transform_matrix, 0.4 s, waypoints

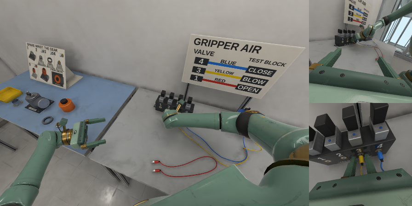R 496 -329 57, 55 -51 -66, -68 -74 0, 27. L 472 83 149, -9 -99 -7, -100 9 0, 110. Base. Camera 100 -30 654, 64 -25 -72, -37 -93 0
right matrix: 0.487 -0.676 0.553 0.496 -0.444 -0.737 -0.510 -0.329 0.752 0.002 -0.659 0.057; gripper: 0.027
left matrix: -0.007 -0.996 -0.094 0.472 -0.070 0.094 -0.993 0.083 0.998 0.000 -0.070 0.149; gripper: 0.110
base: 0.000 0.000 0.000

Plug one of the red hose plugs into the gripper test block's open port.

right matrix: 0.618 -0.321 0.717 0.440 -0.210 -0.947 -0.243 -0.279 0.758 -0.001 -0.653 0.099
left matrix: -0.007 -0.996 -0.094 0.472 -0.070 0.094 -0.993 0.083 0.998 -0.001 -0.070 0.149
